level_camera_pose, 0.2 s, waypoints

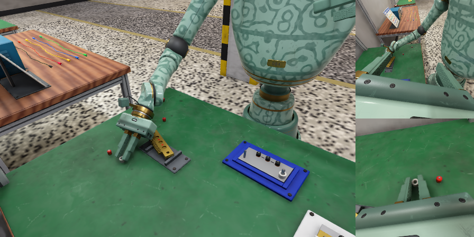R -191 470 492, -42 54 -74, -87 0 49, 16. L 309 115 516, -68 40 62, 73 30 61, 110. Camera 489, -4 58 82, 100 6 0
R452618373458554426413500549016 L577529379432540562573530561110

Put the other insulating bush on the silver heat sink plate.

R452617373458554426413500549012
